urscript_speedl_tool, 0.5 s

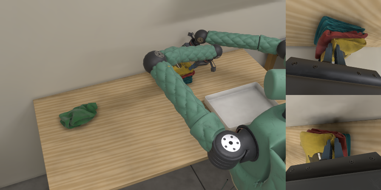R 248 1266 1722, -53 84 15, 76 39 52, 8. L 302 1268 1598, -56 79 24, -74 -36 -57, 8. Base. Camera 1389, 0 68 73, 100 1 0

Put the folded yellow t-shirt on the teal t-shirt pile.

speedl(in_tool([-0.002, -0.003, 0.003, 0.00, 0.00, 0.00]), a=5) # right
rq_move(240) # right
speedl(in_tool([0.000, 0.000, 0.001, 0.00, 0.00, 0.00]), a=5) # left
rq_move(242) # left
set_base([0.000, 0.000, 0.000])
